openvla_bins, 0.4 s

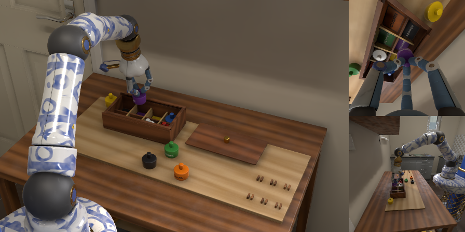R -114 -84 1663, 10 67 73, 39 -70 59, 9, tips 0 -13 146, 11 6 147, -10 5 147. Base. Camera 1050, -2 -80 -60

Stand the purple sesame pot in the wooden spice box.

129 158 150 128 128 129 0 128 128 128 128 128 128 128 128 128 128 128 128
